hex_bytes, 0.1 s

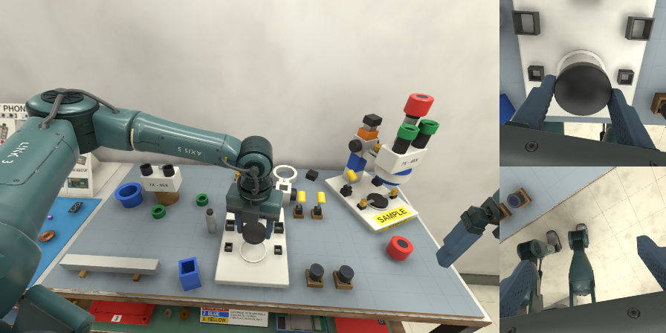R 319 276 140, 0 100 0, 93 0 -37, 110. L 11 434 321, 0 100 0, 97 0 -24, 56. Base. Head 22 38. Camera 1340, 0 61 79, 100 0 0

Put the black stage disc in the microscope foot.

8008008008008008000007FB80D85C805801824904800800800800800
